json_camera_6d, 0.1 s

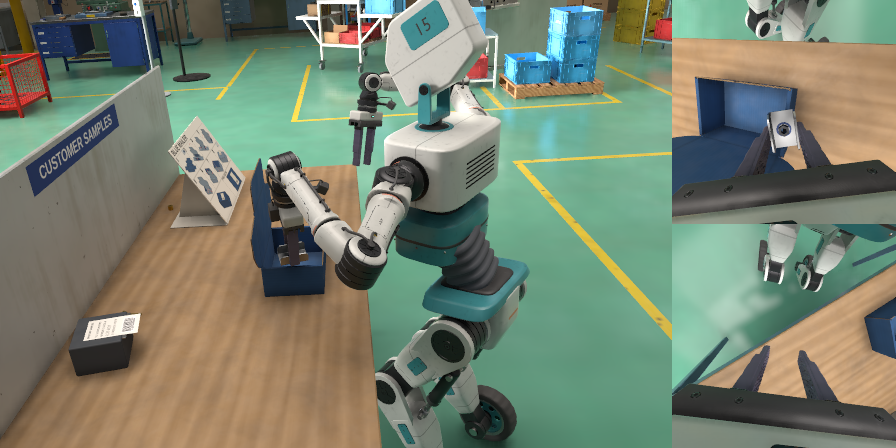R 86 -208 1957, -9 97 24, -60 14 -78, 52. L -109 73 1467, 2 77 64, 27 62 -74, 45. Base. Camera 820, -6 -90 -43
{"right": {"position": [0.086, -0.208, 1.957], "rotation": [0.792, 0.218, -0.570, -0.604, 0.140, -0.785], "gripper": 0.052}, "left": {"position": [-0.109, 0.073, 1.467], "rotation": [0.963, -0.186, 0.193, 0.267, 0.616, -0.741], "gripper": 0.045}, "base": [0.000, 0.000, 0.000]}

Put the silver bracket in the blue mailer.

{"right": {"position": [0.086, -0.207, 1.957], "rotation": [0.792, 0.218, -0.570, -0.604, 0.139, -0.785], "gripper": 0.052}, "left": {"position": [-0.111, 0.067, 1.512], "rotation": [0.964, -0.174, 0.203, 0.264, 0.499, -0.826], "gripper": 0.036}, "base": [0.000, 0.000, 0.000]}
